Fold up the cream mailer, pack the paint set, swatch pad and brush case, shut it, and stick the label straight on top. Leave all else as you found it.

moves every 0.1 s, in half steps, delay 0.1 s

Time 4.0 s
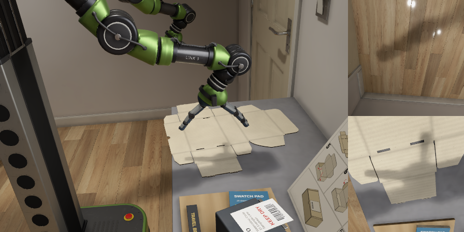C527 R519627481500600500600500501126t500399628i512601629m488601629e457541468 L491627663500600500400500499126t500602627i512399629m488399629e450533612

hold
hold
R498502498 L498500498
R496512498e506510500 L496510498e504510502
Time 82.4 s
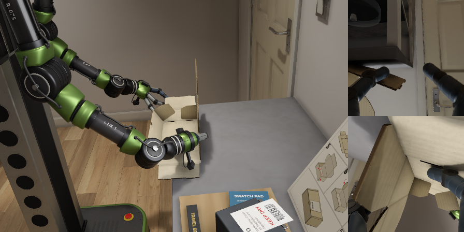C527 R505643490533548582409540513066t500479647i512537646m488587641e408565458 L477647580584553489520489597082t500532645i512396628m488470646e367559570

Ri500507500 L510442463511536477500m500497500
Ri500506501m500504497 L506450458512532473500
L505456454512526467500m500496501
Ri500499502m500501500 L501462452512520461500m500496501
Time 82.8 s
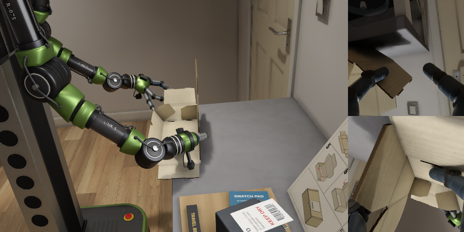C527 R505643490533548582409540513067t500479647i512539645m488587640e408565458 L479637575587543476536479591082t500532645i512396628m488469646e363557565

Ri500498503 L499464448512518457500m500496501
Ri500495504 L499466446512516457500
L499466440512518461500m500499500
Ri500499502m500504497 L500468434514520469500m500500499
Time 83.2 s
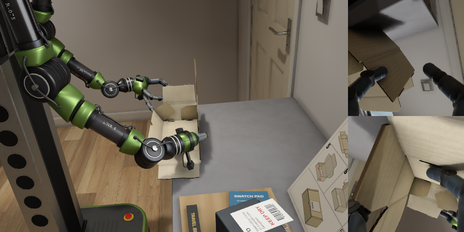C527 R504643490533548582409540513065t500479647i512535648m488586641e408565458 L479631566592524469538464585083t500532645i512396628m488467647e365558570

Ri500503500m500505496 L509474440513520481500m500502499
L524482457512516495500m500502499
L538488474510512503500
L545490479510510509500i500501501
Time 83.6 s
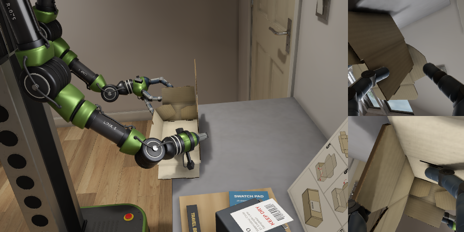C527 R505643490533548582409540513065t500479647i512534648m488587640e408565458 L481627557591518461542454578082t500532645i512396628m488470646e368559575

L540492474508510508500m500499501
Ri500506497m500502500 L530492464506512508500i500502502m500498502
Ri500509496 L520498457504512508500m500497502
Ri500509496 L515506453497510514500i500503503m500496502
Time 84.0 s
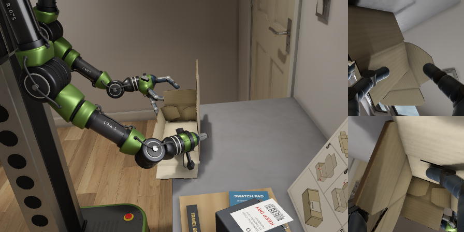C527 R505643490533548582409540513065t500479647i512536647m488586641e408565458 L487625553587524457549453573082t500532645i512396628m488470647e370560575

Ri500509497m500504498 L515516455493506522500i500503503m500494501
Ri500506500m500506496 L516526461486502533500
Ri500503503m500508494 L516532467484496539500
L512534473483492545500
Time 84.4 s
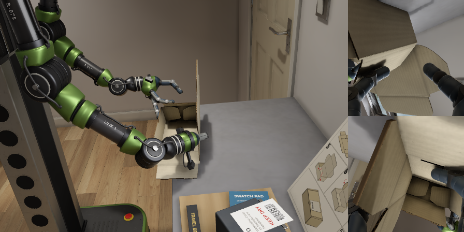C527 R505643490533548581410541513067t500479647i512541643m488586642e408565458 L489628546582532452557463573082t500532645i512397629m488470648e371560578

Ri500493504m500508494 L507534476487490545500
Ri500491504 L503534480491488548500
Ri500491503 L501534480497490548500
Ri500495502 L501532480505490548500
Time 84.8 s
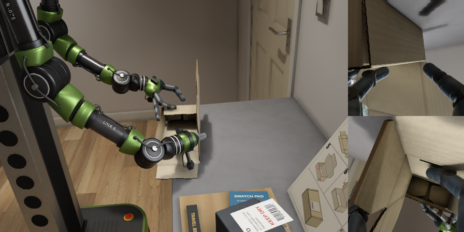C527 R504643490533548581410541513064t500479647i512534648m488586642e408565458 L490633543575548454560482578082t500532645i512398629m488469648e372560580

Ri500503499m500508494 L499530482513492549500i500496496m500500498
Ri500506498 L497528488517494547500m500501497
L494526492521494547500i500498497m500503497
L492524496521492545500i500500499
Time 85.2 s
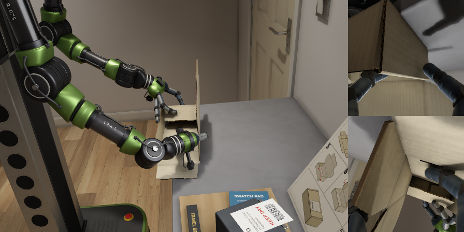C527 R505643490533548582409540513065t500479647i512534647m488586642e408565458 L490638541562568461559493580083t500532645i512395627m488470645e376561581

L492520498523490545500i500501500m500500501
R492510502496500492500 L488518499524488543500i500500501m500498503
L486516501524486543500m500501503
L482514507524482541500m500502503
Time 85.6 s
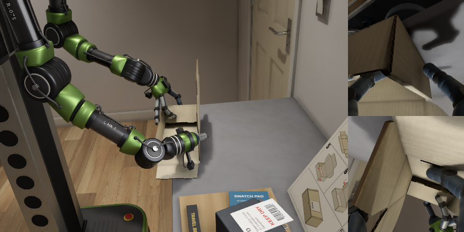C527 R505643490533547582410540513065t500479647i512535646m488587641e408565458 L489641541545585474555497583083t500532645i512395627m488468646e382563579

L483510511520484533500m500503503
L487504509515488523500
Ri500504500m500508494 L494502506507494510500m500502499
Ri500506500 Lm500500497
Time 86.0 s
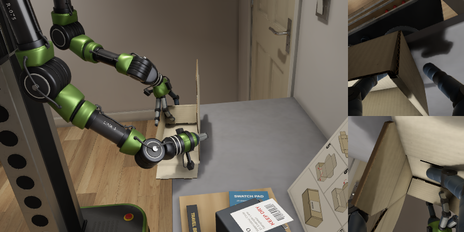C527 R505643490533547582409540513065t500479647i512535646m488587641e408565458 L486643542531594486549497587082t500532645i512397629m488469650e389564576

Ri500508500 Lm500495496
Ri500510500 Lm500494496
Ri500511501m500508494 Lm500497496
Ri500512501 Lm500503498
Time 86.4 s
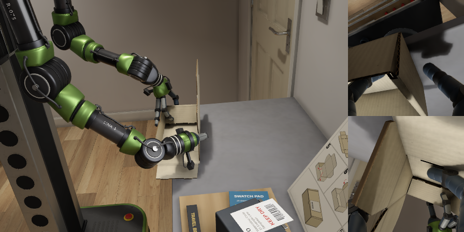C527 R505643490533547581410541513066t500479647i512537646m488587641e408565458 L486643543530594487548497588085t500532645i512397629m488464645e390564576

Lm500509500
Lt500491500m500503502
Lt500488500m500511502
Lm500509503
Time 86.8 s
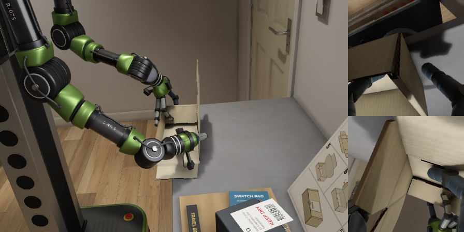C527 R505643490534547581410541514066t500479647i512537646m488587641e408565458 L486643542530594487548497588079t500528645i512397629m488465645e390564576

R492510502 Lm500509503
L500500500m500509502
Lm500512501
hold
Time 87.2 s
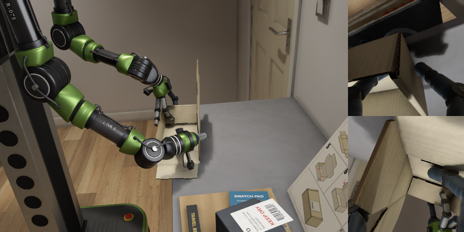C527 R505643490534547581410541514066t500479647i512537646m488587641e408565458 L486643542530594487548497587069t500520645i512397629m488471649e390564576

hold
hold
hold
hold
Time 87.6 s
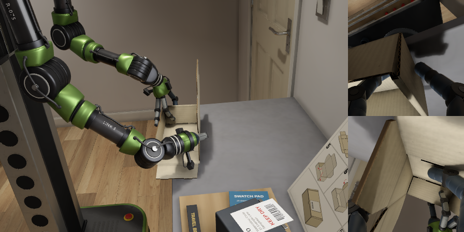C527 R505643490534547581410541514066t500479647i512537646m488587641e408565458 L486643542530594487548497587067t500520645i512397629m488475650e390564576

L504500502490504507500
L510500503477508515500
L514498503469510520500
L516496503465508520500
L514496505463502520500
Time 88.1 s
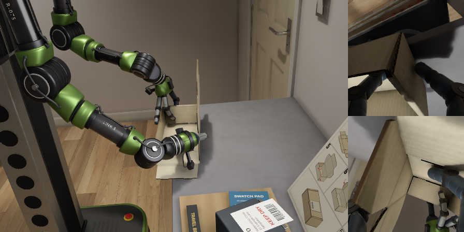C527 R505643490534547581410541514066t500479647i512537646m488587641e408565458 L486643542524594477551508586067t500520645i512397629m488476650e389564575

L510496505465494520500
L508496504473482521500
L508496500483472519500i500497496
L510496499495464516500
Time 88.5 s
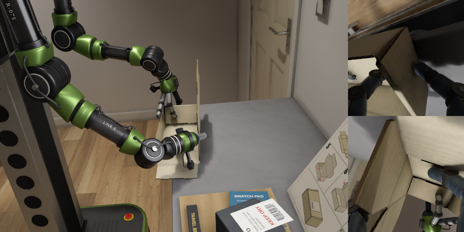C527 R505643490534547581410541514066t500479647i512537646m488587641e408565458 L488643542514590459547530583067t500520645i512397629m488476650e392565572

L510496497503460514500
L508498496509460511500i500497497m500507499
Ri500501500m500508494 L508498496512462507500i500498497
L506500496512472505500i500498498
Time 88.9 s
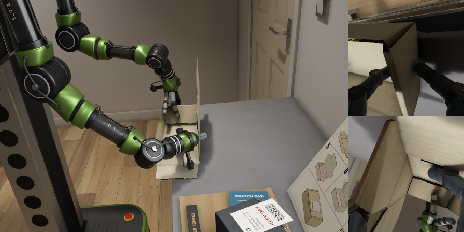C527 R505643490534547581410541514066t500479647i512537646m488587641e408565458 L490642542514591461527534590066t500520645i512397629m488477650e396565571

Ri500502501
L502500500504492500500
Ri500504501 Li500498498m500506500
Ri500505501m500508494 L500500502
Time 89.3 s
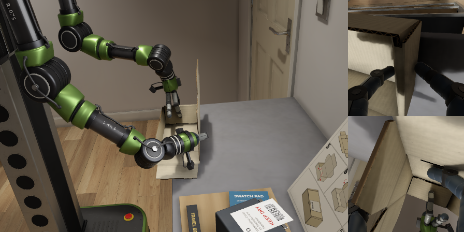C527 R505643490534547581410541514066t500479647i512537647m488587641e408565458 L490642542517593467516530594065t500520645i512398630m488478650e399565570

Lm500506499
hold
hold
Li500509504m500512496
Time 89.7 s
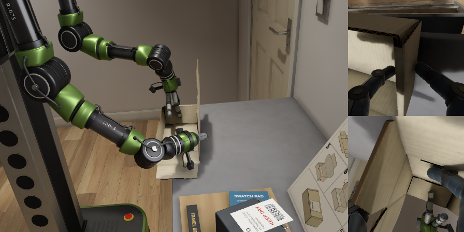C527 R505643490534547581410541514066t500479647i512537647m488587641e408565458 L490642542517593467515530594065t500520645i512398630m488479651e399565570

Li500513507
hold
Li500508505
Li500512508
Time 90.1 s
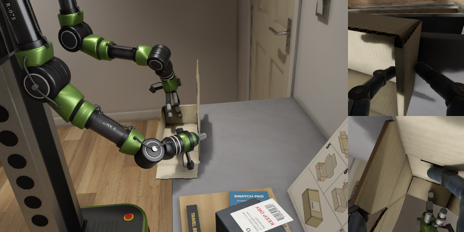C527 R505643490534547581410541514066t500479647i512537647m488587641e408565458 L490642542517593467515530594057t500520645i512410637m488482650e399565570

Li500512508m500508497
Li500513507
Li500513503
Li500512502
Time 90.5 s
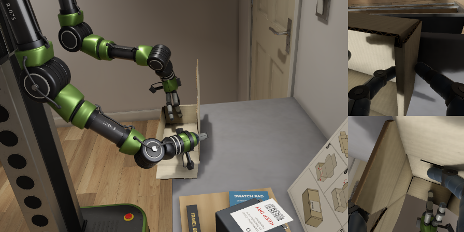C527 R505643490534547581410541514066t500479647i512537647m488587641e408565458 L490642542517593468515530594050t500520645i512423645m488483649e399565570

Li500512500
Li500512500
Li500512500m500507498
Li500512500
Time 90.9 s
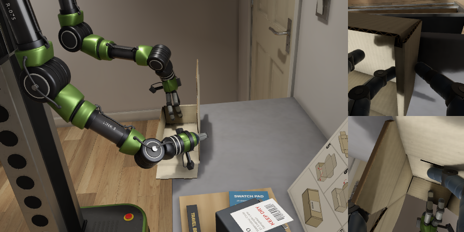C527 R505643490534547581410541514066t500479647i512537647m488587641e408565458 L490642542517593468515530594042t500520645i512439647m488483649e399565570

Li500512500
Li500512500
Li500512500
Li500512500
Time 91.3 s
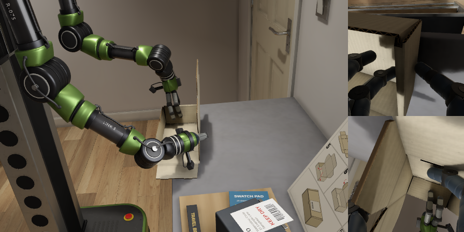C527 R505643490534547581410541514066t500479647i512537647m488587641e408565458 L490642542517593468515530594035t500520645i512454647m488483649e399565570

Li500512500
Li500512500
Li500512500
Li500512500
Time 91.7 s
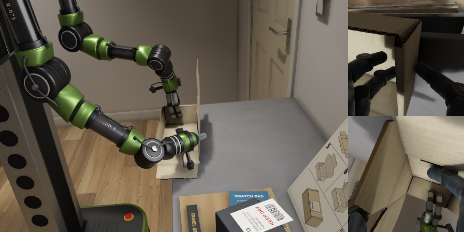C527 R505643490534547581410541514066t500479647i512537647m488587641e408565458 L490642542517593468515530594027t500520645i512468647m488483649e399565570

Li500509500m500498497
Lm500497497
Lm500498496
hold
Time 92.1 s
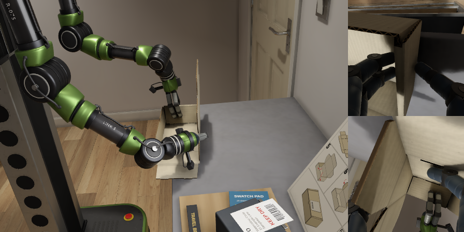C527 R505643490534547581410541514066t500479647i512537647m488587641e408565458 L490642542517593468515530594024t500520645i512479647m488480647e399565570

Li500503499
L498502500506498498500i500504499
L498506496518496497500i500505499m500501500
L500508494530494494500
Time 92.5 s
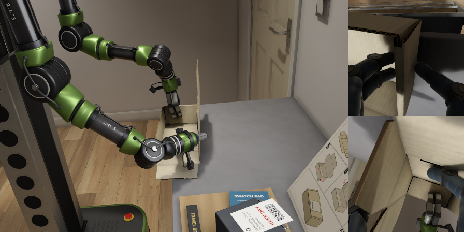C527 R505643490534547581410541514066t500479647i512537647m488587641e408565458 L490642542518593469514529595024t500520645i512479647m488480645e399565570

L500512494539492492500i500505499m500501501
L500510496535492492500
L500506496522494493500m500501501
L500502500i500504499
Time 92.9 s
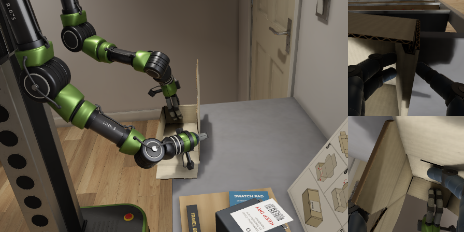C527 R505643490534547581410541514066t500479647i512537647m488587641e408565458 L491644541522597488511510599023t500520645i512481647m488481646e402565569

hold
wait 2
L500498504t500496500i500501500m500504500
L502494506502500500500i500500501
L502492506t500496500i500500501m500499500
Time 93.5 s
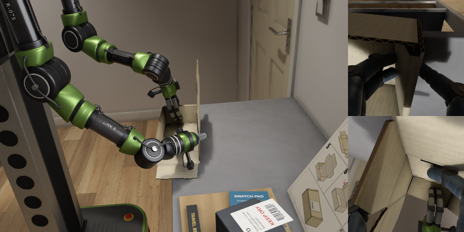C527 R505643490534547581410541514066t500479647i512537647m488587641e408565458 L491644541524597491510507599021t500519645i512481646m488481647e403565568

L502490508t500495498i500506498m500505498
L502488508t500485493i500517494m500516494
L502488508t500476487i500526489m500525490
L502488508502500500500t500476486i500528487m500527488
